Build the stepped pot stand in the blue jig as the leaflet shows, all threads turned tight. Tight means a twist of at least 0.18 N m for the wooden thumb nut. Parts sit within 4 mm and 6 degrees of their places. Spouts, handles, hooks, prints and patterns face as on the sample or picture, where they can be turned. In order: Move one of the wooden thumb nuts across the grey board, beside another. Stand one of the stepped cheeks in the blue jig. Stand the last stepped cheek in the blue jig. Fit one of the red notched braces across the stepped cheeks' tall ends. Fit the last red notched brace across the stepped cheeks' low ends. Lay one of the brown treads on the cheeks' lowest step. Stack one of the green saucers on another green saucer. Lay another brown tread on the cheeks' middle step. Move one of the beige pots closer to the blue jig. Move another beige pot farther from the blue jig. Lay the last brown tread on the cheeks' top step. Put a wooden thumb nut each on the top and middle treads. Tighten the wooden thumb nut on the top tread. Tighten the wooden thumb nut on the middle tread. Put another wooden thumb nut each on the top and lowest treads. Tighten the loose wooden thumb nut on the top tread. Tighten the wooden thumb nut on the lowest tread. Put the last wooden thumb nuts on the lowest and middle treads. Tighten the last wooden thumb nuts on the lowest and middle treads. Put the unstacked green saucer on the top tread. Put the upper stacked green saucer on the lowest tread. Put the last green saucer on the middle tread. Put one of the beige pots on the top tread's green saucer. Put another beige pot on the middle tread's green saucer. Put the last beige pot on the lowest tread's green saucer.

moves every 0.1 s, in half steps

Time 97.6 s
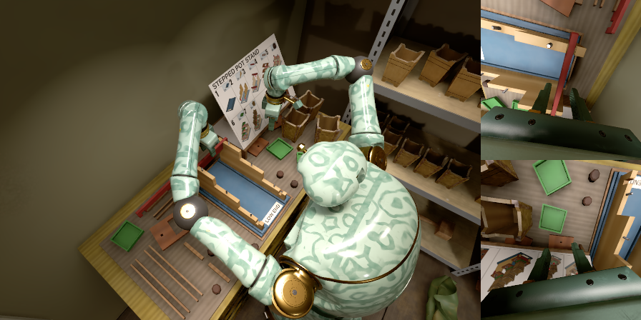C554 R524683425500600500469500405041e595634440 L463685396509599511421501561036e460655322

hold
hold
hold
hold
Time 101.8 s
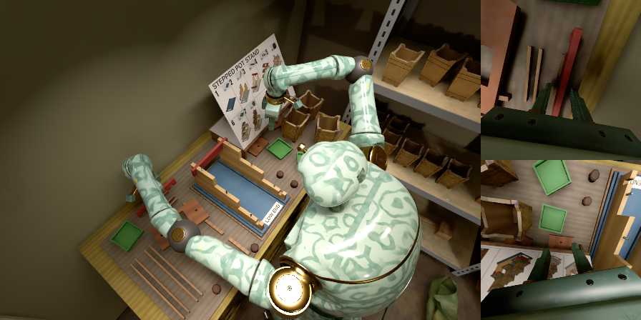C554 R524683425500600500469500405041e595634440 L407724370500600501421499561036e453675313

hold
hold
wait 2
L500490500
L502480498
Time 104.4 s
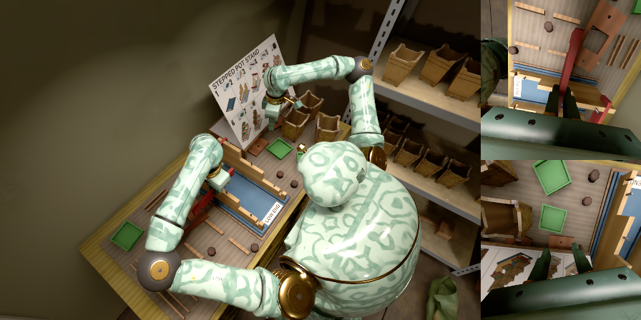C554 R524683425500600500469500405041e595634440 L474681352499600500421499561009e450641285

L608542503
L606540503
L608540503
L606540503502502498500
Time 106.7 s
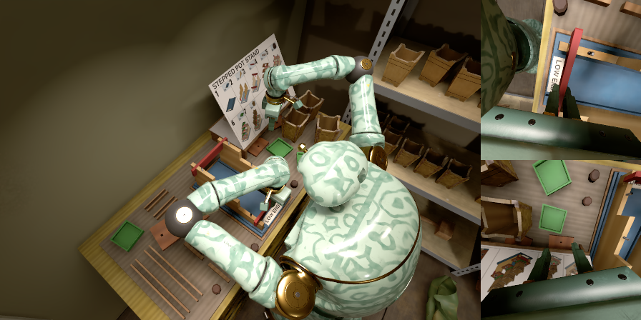C554 R524683425500600500469500405041e595634440 L519709353500600501421500561009e458646314

L500524500
L500526498
L502526498
L502526498
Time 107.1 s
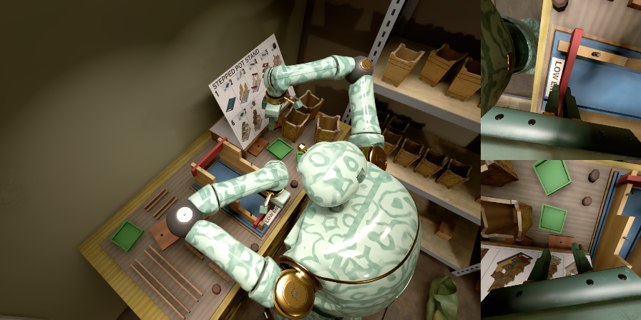C554 R524683425500600500469500405041e595634440 L519715353500600500421500561009e457651316

L502524498
L500520498
L500510500
L500504500
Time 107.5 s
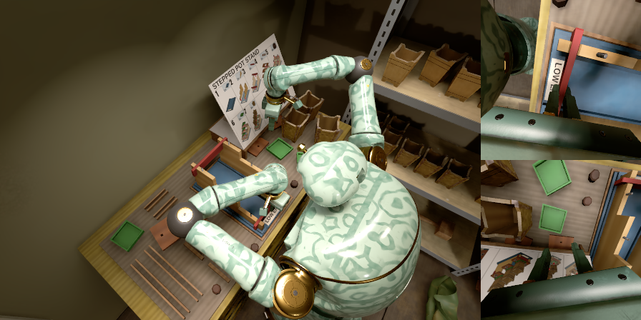C554 R524683425500600500469500405041e595634440 L519719353501600501421500561009e457654317

L500502500
hold
hold
L500502498498500502527
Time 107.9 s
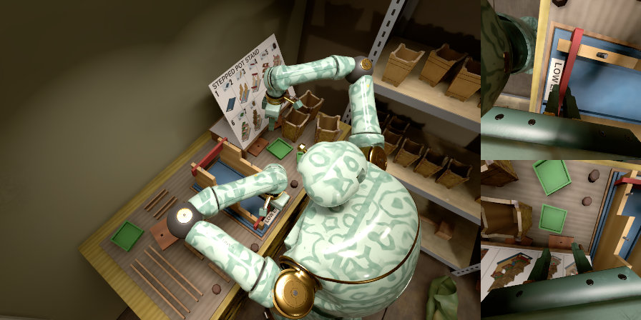C554 R524683425500600500469500405041e595634440 L519719353501600501421500561009e457655316

hold
hold
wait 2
L500498500
hold
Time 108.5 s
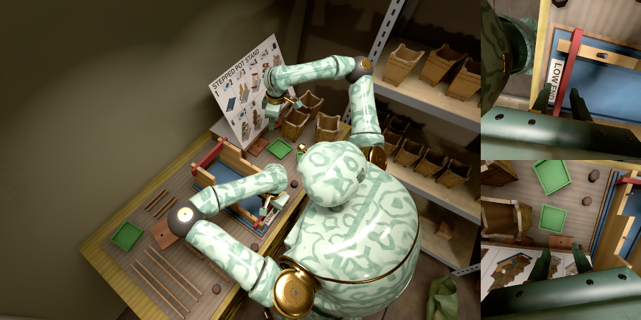C554 R524683425500600500469500405041e595634440 L519719353500600500421500561036e457655317

hold
hold
R504506498500496498500 L502486500
R506516498502492496540 L502472500
R512532501508474490540 L500450498
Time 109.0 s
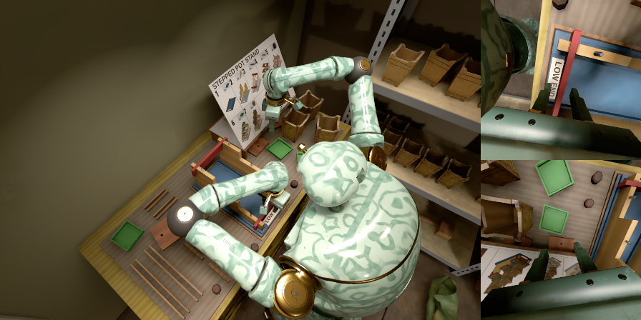C554 R525686425502600502473502404064e595635440 L519715353500600500421500561036e457652317

R518546503513456483540 L496432498500500500540
R522556503515442477530 L488418497500502500540e503450472
R524560505515436471500 L474410497500504500540e496450460
R524560505512436467500 L450416493500506500540e487462441
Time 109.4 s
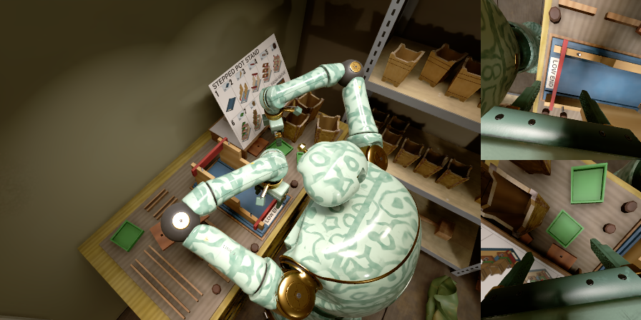C554 R530698426517597516517514402110e590638442 L515697353500600501422500563076e458642310

R524560503510436464500 L428434488498506500534e475484433
R522560503506438462500 L411458487498508500500e470502428
R522556503504442462500 L401482487500508500500e467520430
R520550503502454468500 L397500485500506502500e467534430
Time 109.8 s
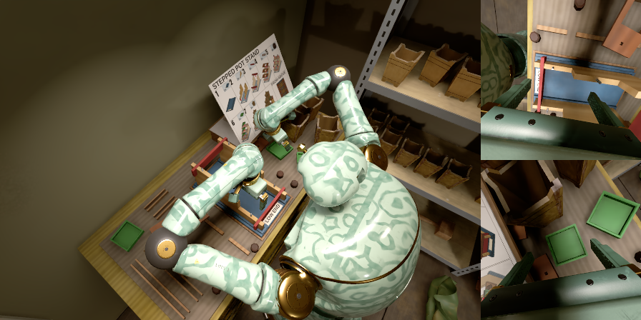C554 R534711427532589531560506420110e580644443 L496690350501600501426500567110e452641295

R516542501501466476500 L395510485500506502500
R510526501501482486500 L397516487500508502500
R506512500 L397516487500508502500
L397516485498506502500
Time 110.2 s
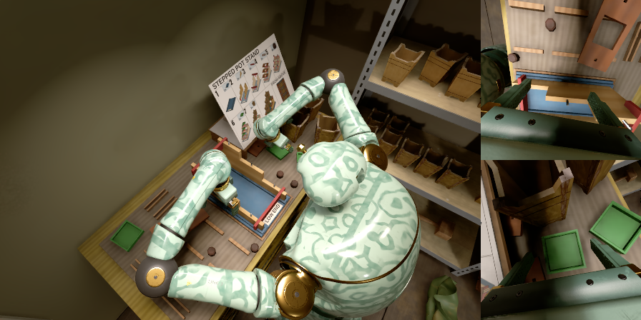C554 R536716428536586535569501428110e576648443 L474692347501600501429500571110e446650283

R502500498500500500500 L395516485498506502500
R500500498 L397516487500508502500
L399520487500508502500
L399528487500506502500
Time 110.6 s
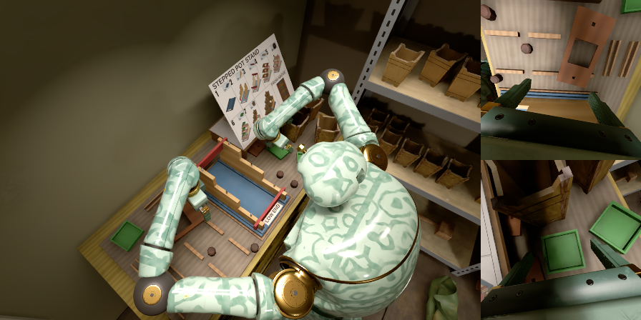C554 R536716427536586535569501428110e576648443 L452696345501600501433500574110e444657275

L405540487500506502500
L417556488500506502500
L432570489500506502500
L456572494500504502500
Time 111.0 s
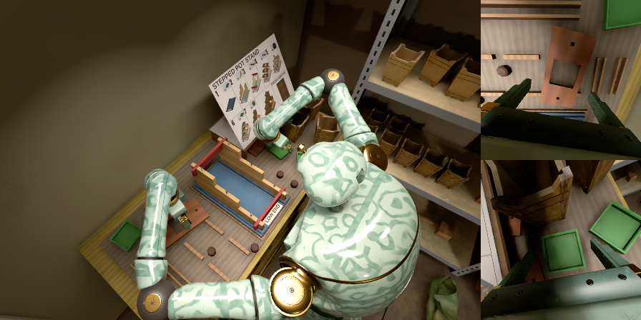C554 R536716427536586535569501428110e576648443 L436708342501600501436500577110e443667272

L478560497e500550498
L492540498
L498520498
L500508500
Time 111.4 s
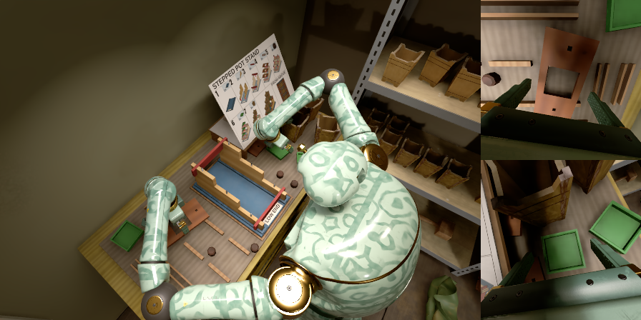C554 R536716427536586535569501428110e576648443 L434715342500600501437499577110e443674271

hold
hold
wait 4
R504502502 L502504498500502500500
R506508504 L502510498
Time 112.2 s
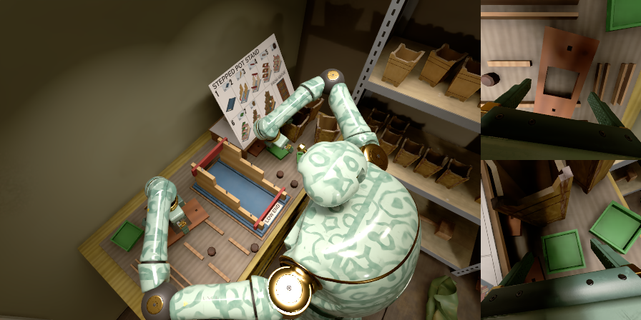C554 R536716428536586535569501428110e576648443 L434715342500600501437499577110e443675271

R510520506 L502522498
R513530511 L502530500
R515532513 L502534498
R513526511 L502526500
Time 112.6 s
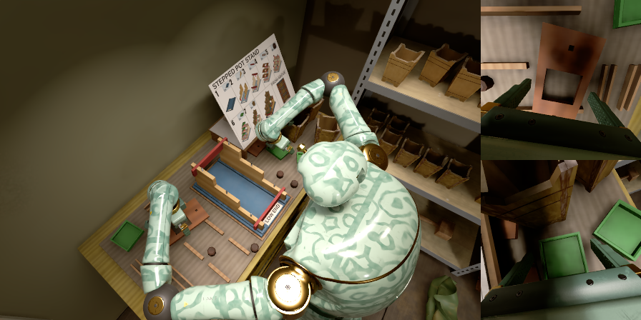C554 R538722430536586535569501428110e578652445 L434722342500600501437499578110e443678271

R510518506 L500518498
R506512504 L500512500
hold
hold
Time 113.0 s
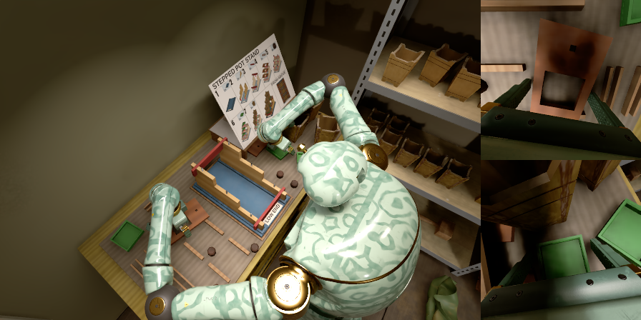C554 R540725431536586535569501428110e580655446 L434725342500600501437499578110e444680271

hold
R500498498500500500460 L500498498500500500460
R500498498500500500460 L500498498500500500460
R502500500500500500460 L500498500500500500460
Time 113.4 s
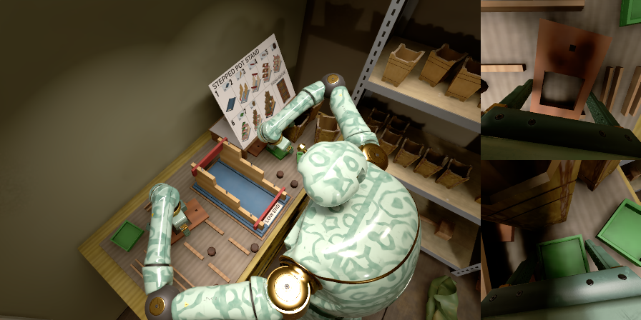C554 R539725431536586535569501428085e579655446 L434725342500600501437499578099e444680271

R502500500500500500490 L502498500500500500490
R502500500500500500490 L502498500500500500490
R500500500500500502490 L502498500500500500490
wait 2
R502500498500500500500 L500498498
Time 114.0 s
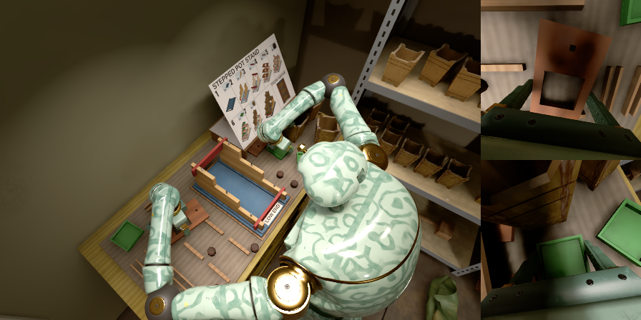C554 R540725431536586535569501428085e580655446 L434725342500600501437499578099e444680271

hold
hold
hold
R500492500 L502490500
R500482498500502500500 L502480500
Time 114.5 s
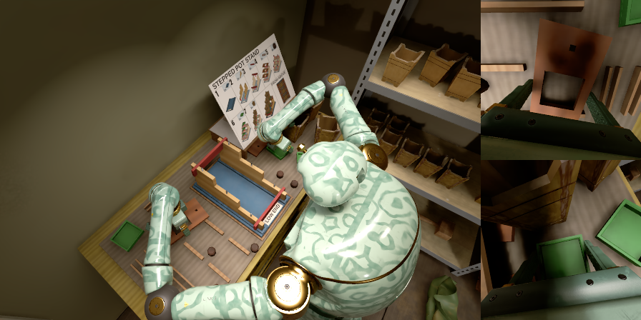C554 R540724431536586535569500428085e580654446 L434723342500600501437499578099e444680271

R502464492500508502500 L500460500
R505450480498516504500 L500438498
R507448450498530504500 L502416498500498500500
R510456422498542504500 L504404500500496500500
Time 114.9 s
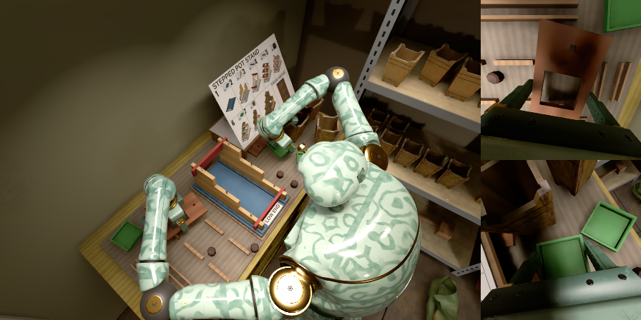C554 R540716426538588530560501420085e580646443 L434712342500600501437499578099e443672271

R519470405498548504500e479460479 L512398503500494500500
R533484404496552502500 L524396503500494500500
R560490427496552500500 L546404508500494500500
R584490458498552498500 L563418513500494500500
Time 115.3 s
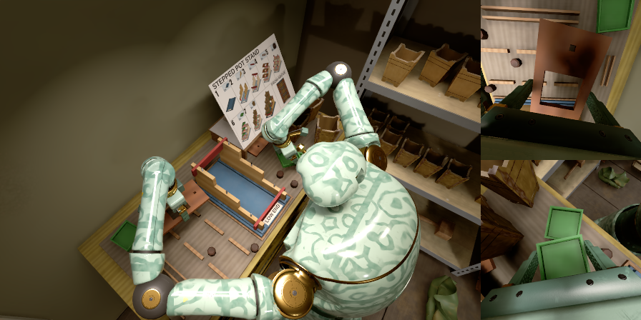C554 R547711408544589514528501404085e579639440 L439691343500600501434499575099e444657273

R597494485498552496500 L583438518498494500500
R594502505498546492500 L593458519498494500500
R576514510500536492500 L601476519500494500500
R552524509500522494500e557536515 L603486519500494498500
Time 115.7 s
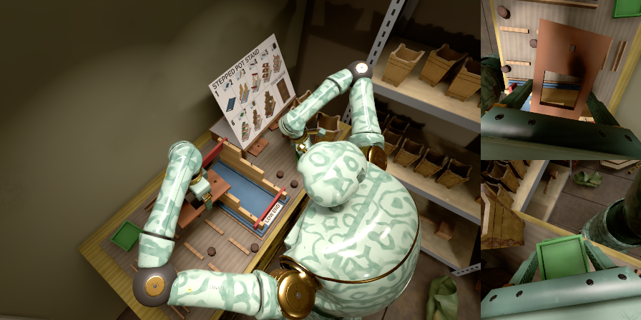C554 R567713407549587497493500400085e598641443 L461681347499600501430499571099e447646278

R528522505e529538514 L603492521500494498500
R512514503e512524509 L605494521500494498500
R502506500502500500500e502508504 L605494521500494498500
Re500504502 L605494521502494498500
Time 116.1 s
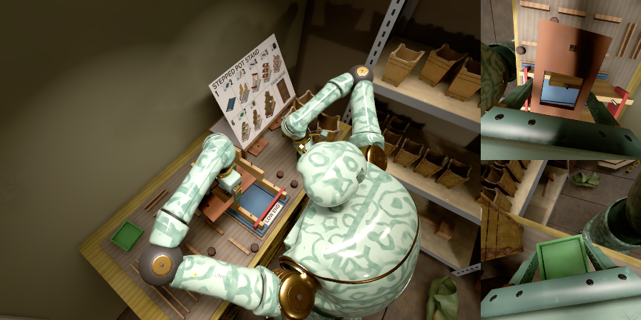C554 R569715408550587496491501400085e602646445 L483680352500600500426500568099e451639287

L607500521502494500500
L605508521500494500500e527480563
L597526519500494498500
L587548518502494498500
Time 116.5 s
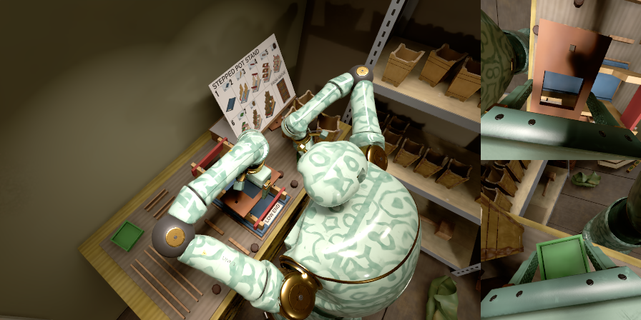C554 R569715408550587496491501400085e602646445 L504684356500600500423500564099e457634300

L569570514502494498500
L550582511502494498500
L528578505
L512566503
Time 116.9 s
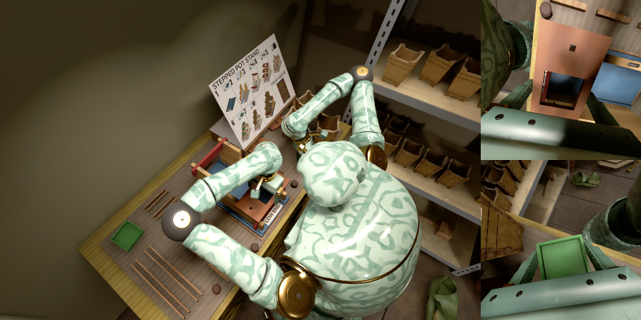C554 R569716408550587496491501400085e602646445 L512700358500600500421500561099e458640310

L504540500
L502518500
L502506500500500500500
hold
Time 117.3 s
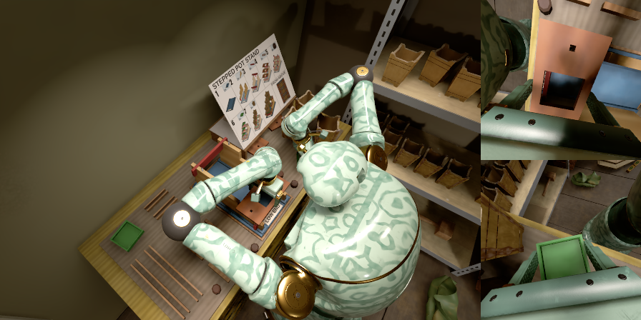C554 R569715408550587496491501400085e602646445 L513704358500600500421500561099e457644312

hold
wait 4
R500500498 L500502498
R500504500 L500506498
R500512500498500500500 L502510500
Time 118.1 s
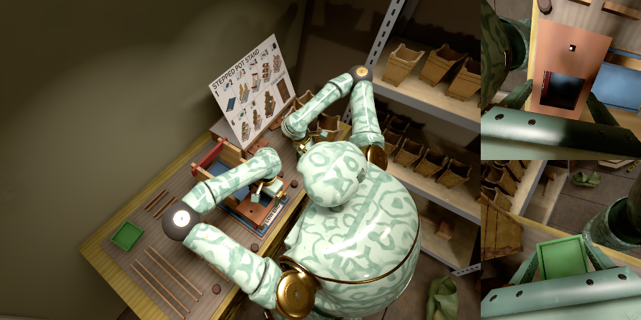C554 R569716408550587496491501400085e601646445 L513705358500600500421500561099e457645312

R500520500 L502514500
R500522500 L502516500
R500520500500500500500 L500516498
R500512500 L500518498
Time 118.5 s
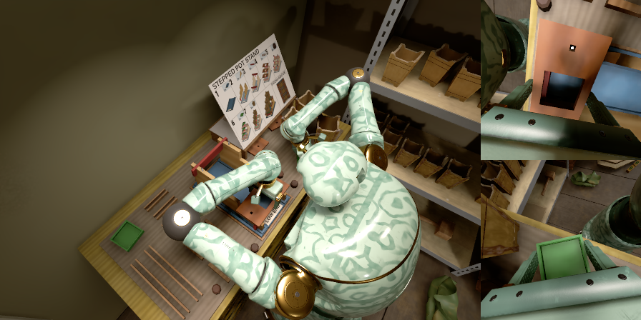C554 R569720408550586495491500400085e600649446 L513708358500600500421500561099e457647313

R500506498 L500520498
R500502498 L502518498
R500502498498500498500 L502514500
L500508500
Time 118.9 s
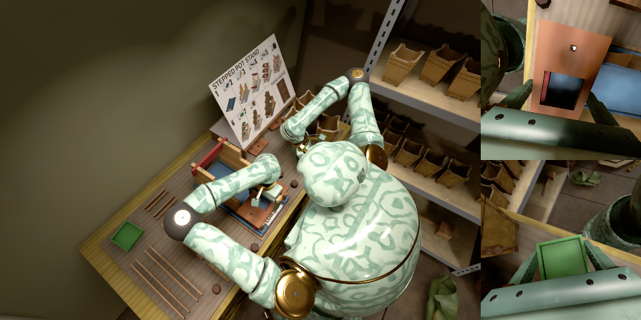C554 R569721408550586496491500400085e600650446 L513712358500600500421500561099e456650314

L500504500
hold
hold
R502502500498500500510 L500500500500500500511
hold
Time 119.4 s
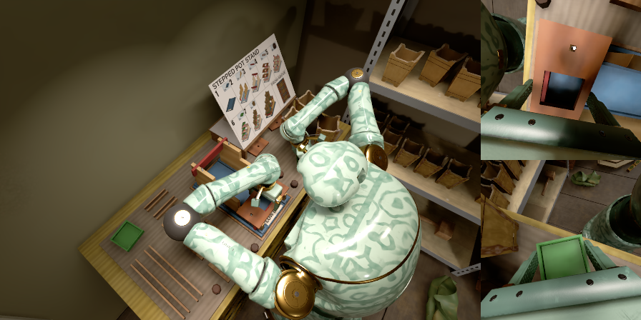C554 R569721408550586495491500400085e600650446 L513713358500600500421500561110e456650314

hold
R500500498
hold
hold
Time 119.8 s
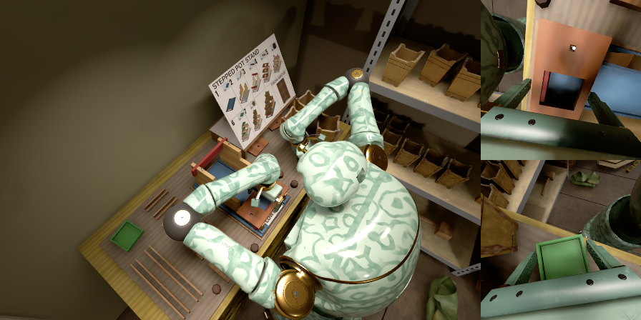C554 R569722408550586495491499400095e600650446 L513713358500600500421500561110e456650314

hold
R502494498 L502496498
R502484498e500478494 L502486498e506474494
R502470498e503458488 L502470498e515448487
R502456498502500502500e505444484 L502454498e519432483
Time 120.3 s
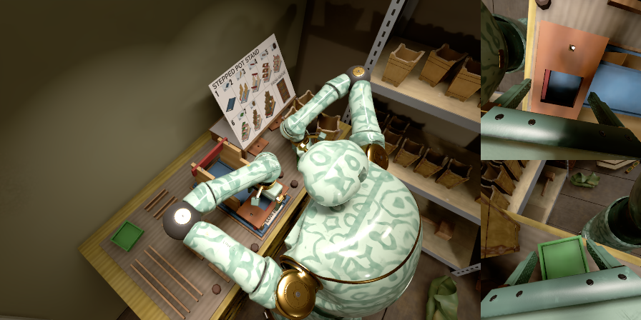C554 R569718408550586495491499400095e600646445 L513710358500600500421500561110e458645312

R502454498e505446486 L502454496e517438483
R500454500e505446486 L500454498e517442483
R500454500e503442484 L500452500e517442485
R502460498e501450486 L502462498e515454489
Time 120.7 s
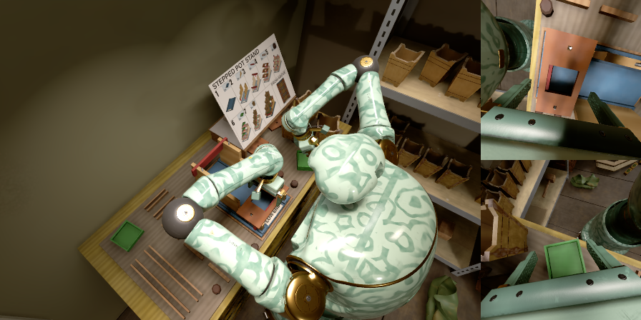C554 R569709408550587495491500400095e601633442 L513701358500600501421500561110e462631309

R500462498e501454488 L500466498e513458489
R500462500e501454488 L500462500e513456489
R500460500e501450488 L500458500e513454489
R500456500e501446486 L500454498e515450489
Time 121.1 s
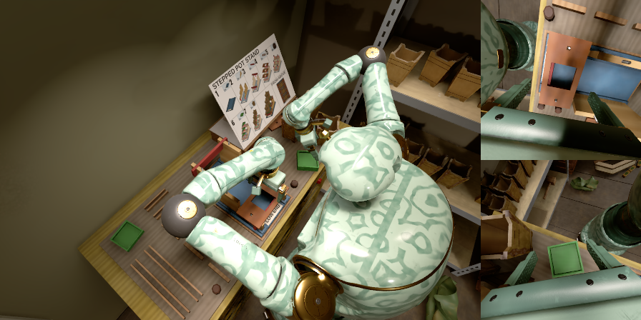C554 R569700408550586495491500400095e601623439 L513691358500600501421500561110e464622306

R500456500e501446486 L500456500e515452489
R500460500e499448486 L500460500e512456491
R500462500e497450486 L500464500e512458491
R500468500e495454488 L500470500e510464493
